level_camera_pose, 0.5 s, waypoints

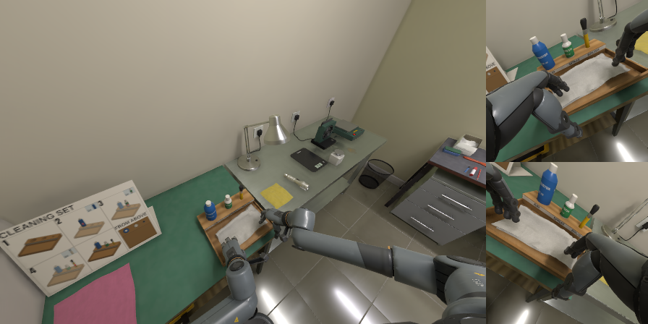R 120 734 344, -10 99 -7, -60 -1 80, 78, tips 17 -1 124, 28 93 127, 6 95 125, -17 95 120. L -14 736 240, 21 96 16, 57 1 -82, 80, tips 17 2 124, 28 -95 125, 6 -95 125, -17 -94 121. Camera 803, 0 68 73, 100 0 0
R530684336490599493440499580078t500500500i500500500m500500500r500500500 L497684310521596516557501418080t500500500i500500500m500500500r500500500

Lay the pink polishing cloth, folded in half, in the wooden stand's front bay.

R530674339499600501442499582078i500504498r500500501 L488675310500600500557500418080r500499500
